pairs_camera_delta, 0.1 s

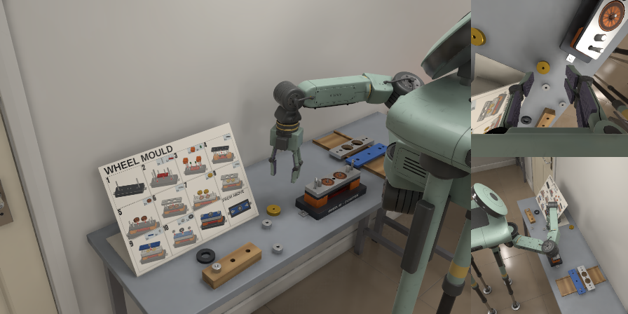R 148 46 1356, 0 86 50, 90 21 -38, 57. Base. Camera 865, 0 -86 -50

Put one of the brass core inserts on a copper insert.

position x=-26 y=+36 z=+10 rotation rx=+0.2 ry=-3.8 rz=-1.5
